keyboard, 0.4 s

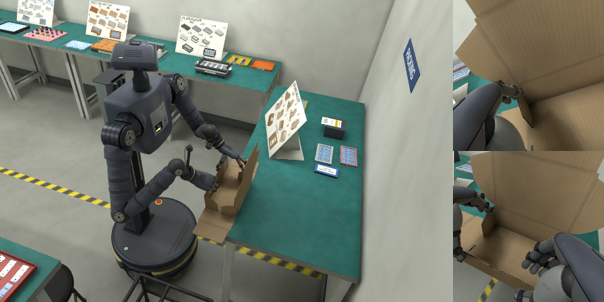R -32 1055 1015, 11 88 46, 97 1 -25, 29, tips 15 25 125, 21 69 126, 4 69 125, -12 69 122, -28 71 109. L 76 1081 1130, 7 96 -25, -98 11 15, 96, tips 17 21 118, 21 -114 120, 4 -116 120, -13 -116 117, -28 -111 97. Base. Camera 1956, 3 65 76, 100 -5 0

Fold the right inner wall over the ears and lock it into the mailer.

R> a28 r6 s46 i14 q6 l3 z10 thumb 0 -4 0 index 0 5 0 middle 0 5 0 ring 0 5 0 little 0 5 0
